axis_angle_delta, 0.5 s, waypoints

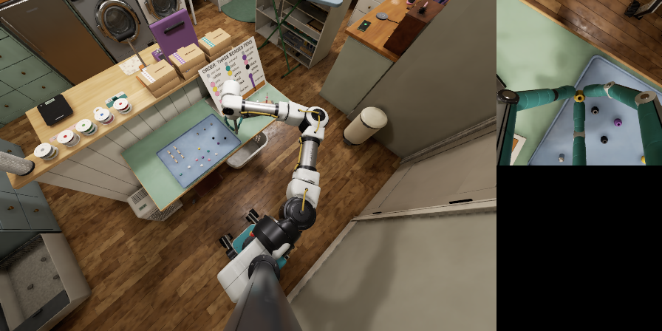R 594 -355 89, 0 0 -100, -2 100 0, 11, tips 0 -12 199, 11 6 199, -11 6 199. Base. Camera 129 -46 951, 27 -23 -93, -66 -75 0

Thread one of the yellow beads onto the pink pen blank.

position: 1.8 -10.4 7.9; rotation: -0.81 0.55 0.18 0.2; gripper: 0.0; thumb: 0.0 0.4 -0.1; index: -0.7 -0.4 -0.2; middle: 0.8 -0.3 -0.3
base: 0.0 0.0 0.0
